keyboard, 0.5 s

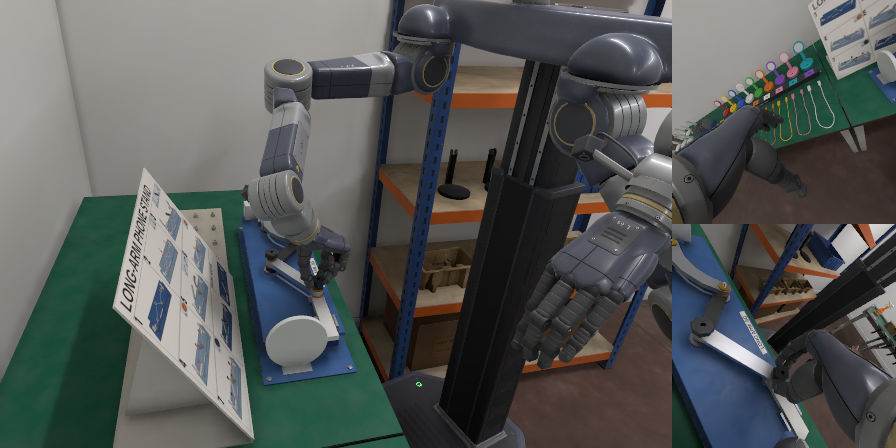R -2 514 752, 0 100 0, 69 0 72, 21, tips 15 27 124, 24 62 125, 7 64 126, -10 41 60, -21 40 54. L 271 334 420, 0 100 0, 87 0 50, 96, tips 15 12 123, 21 -106 124, 4 -106 125, -13 -107 122, -28 -104 102. Base. Camera 613, 3 47 88, 100 -6 0

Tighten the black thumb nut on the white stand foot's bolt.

R> s1 e53 x15 thumb 0 3 -2 index 1 -1 -1 middle -1 -2 -1 ring 0 0 -1 little -1 1 -3
